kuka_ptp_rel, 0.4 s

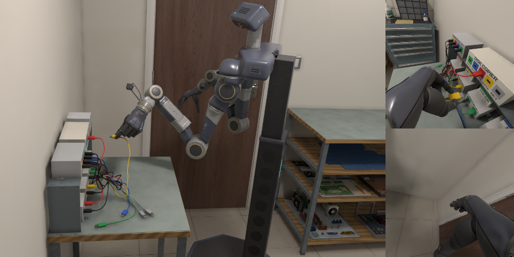R joints 27 5 -3 128 14 -98 -17, 390 -279 133, 0 0 -100, 100 0 0, 96, tips 15 -12 123, 21 106 124, 4 106 125, -13 107 122, -28 104 102. L joints 8 25 0 108 -48 -100 98, 477 420 209, 59 28 -76, 43 -90 0, 5, tips 16 -32 124, 16 -59 126, 7 -45 63, -10 -43 56, -22 -42 51. Torso joints 661. Base. Camera -224 1760 834, 26 -90 -36, -95 -30 8

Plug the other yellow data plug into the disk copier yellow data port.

R: PTP_REL {A1 0.04, A2 -0.07, A3 0.03, A4 0.12, A5 0.05, A6 -0.03, A7 -0.04}
L: PTP_REL {A1 0.48, A2 10.40, A3 1.04, A4 -13.11, A5 -2.96, A6 -0.86, A7 4.48}
L: GRIP(0.0)
